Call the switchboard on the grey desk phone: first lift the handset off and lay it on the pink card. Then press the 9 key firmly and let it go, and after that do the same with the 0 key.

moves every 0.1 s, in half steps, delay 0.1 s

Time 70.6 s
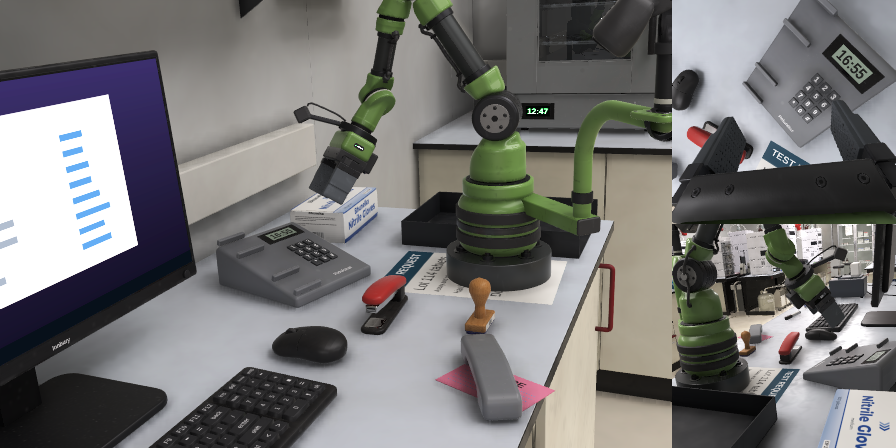C516 R490579572448582476475512596094

hold
hold
hold
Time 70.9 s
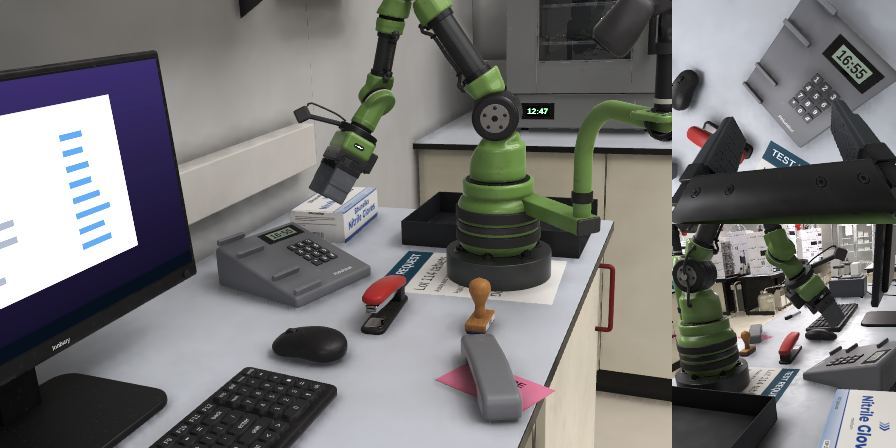C516 R490579572448582476475512596094

done
